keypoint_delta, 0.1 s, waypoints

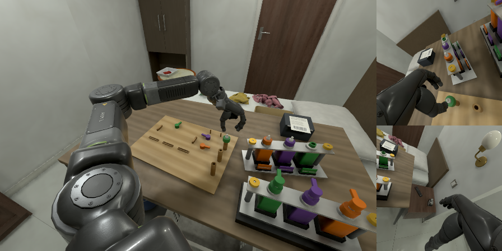R 483 205 -150, 0 100 0, 81 0 59, 96, tips 15 -12 123, 21 106 124, 4 106 125, -13 107 122, -28 104 102. L 160 409 492, 0 100 0, -99 0 -14, 40, tips 15 -19 125, 24 -75 125, 6 -75 125, -10 -40 66, -22 -39 60. Base. Head 54 37. Camera 1396, -2 62 78, 100 3 0

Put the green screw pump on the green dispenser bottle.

R501500500500501500500501500t500500500 L490509504496499497505499503t500500500i500500500m500500500r500500500l501500500 B500500500 E497500
